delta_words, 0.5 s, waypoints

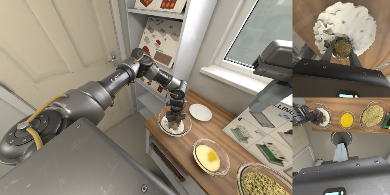R 253 171 142, 0 100 0, 82 0 -57, 0. L 187 605 320, 5 97 -24, 98 0 18, 46. Base. Head 34 46. Camera 641, 0 72 70, 100 0 0

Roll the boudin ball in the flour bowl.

R near 1 open 1 L right 2 near 4 tipnear 12 tipright 2 open 29 B500500501 E500500
